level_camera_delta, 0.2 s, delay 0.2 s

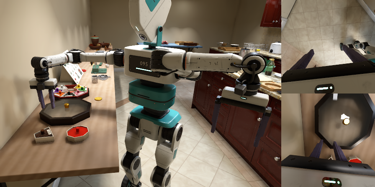R -519 483 959, 0 100 6, 100 0 6, 45. L 345 366 547, 0 100 0, -84 0 55, 128. Base. Camera 587, 1 37 93, 100 -4 0

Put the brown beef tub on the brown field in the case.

R529504382494523501500 L500500500 B500500500
